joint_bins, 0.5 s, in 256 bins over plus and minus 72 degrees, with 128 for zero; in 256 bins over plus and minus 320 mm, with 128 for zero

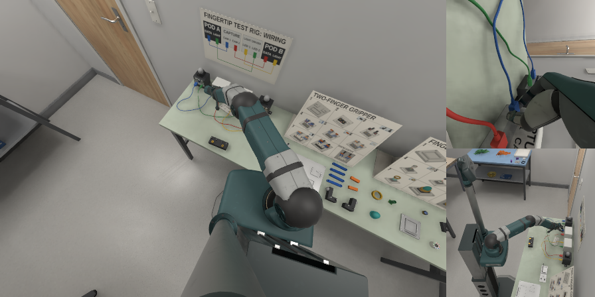R joints -37 85 52 -10 -57, 693 450 43, 66 -14 -74, 19 98 -2, 3, tips 21 35 124, 15 62 126, 7 45 62. Torso joints 788. Base. Camera -9 190 894, 35 10 -93, 27 -96 0

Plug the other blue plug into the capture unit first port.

128 126 132 126 128 0 128 128 128 128 128 128 128 128 128 128 128 128 128
